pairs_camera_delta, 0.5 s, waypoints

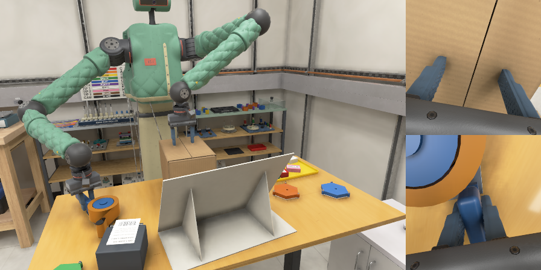R -441 271 997, 2 95 30, -71 23 -67, 22. L -84 27 1110, 3 95 30, -95 12 -29, 69. Base. Camera 570, -3 -95 -30

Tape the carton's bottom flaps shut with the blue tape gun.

R: position x=+71 y=-98 z=+1 rotation rx=+5.3 ry=+34.5 rz=+3.3 grip=-22 | L: position x=+1 y=+4 z=+2 rotation rx=+0.1 ry=+0.2 rz=-0.1 grip=+1 | base forward=+0 left=+0 turn_left=+0.0
